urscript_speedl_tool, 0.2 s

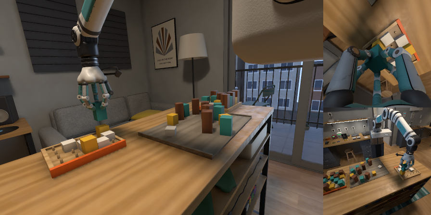R -263 102 590, -1 100 2, -74 1 -67, 39, tips 0 -29 146, 26 -9 145, 15 22 145, -16 22 145, -25 -8 145. Base. Camera 257, -2 22 98, 100 8 0

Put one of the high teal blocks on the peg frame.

speedl(in_tool([-0.107, 0.142, 0.026, -0.03, 0.01, -0.16]), a=5)
rq_move(215)
set_thumb([0.000, -0.005, 0.005])
set_index([0.000, 0.000, 0.000])
set_middle([0.005, 0.000, 0.000])
set_ring([0.000, 0.000, 0.000])
set_little([0.005, -0.002, -0.004])
set_base([0.000, 0.000, 0.00])
